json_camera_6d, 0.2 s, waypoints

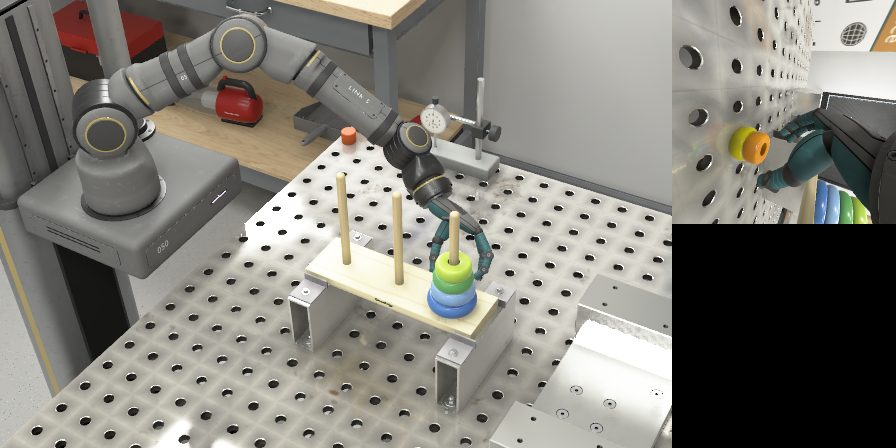R 192 73 1558, -15 99 -7, 96 13 -25, 59, tips 13 3 105, 18 75 106, 3 75 105. Base. Camera 1114, -6 -77 -63
{"arm": {"position": [0.192, 0.073, 1.558], "rotation": [0.239, 0.107, 0.965, 0.959, 0.127, -0.252], "gripper": 0.059, "thumb": [0.013, 0.003, 0.105], "index": [0.018, 0.075, 0.106], "middle": [0.003, 0.075, 0.105]}, "base": [0.000, 0.000, 0.000]}

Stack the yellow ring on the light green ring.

{"arm": {"position": [0.193, 0.075, 1.560], "rotation": [0.239, 0.107, 0.965, 0.959, 0.127, -0.251], "gripper": 0.060, "thumb": [0.013, 0.003, 0.105], "index": [0.018, 0.075, 0.106], "middle": [0.003, 0.075, 0.105]}, "base": [0.000, 0.000, 0.000]}
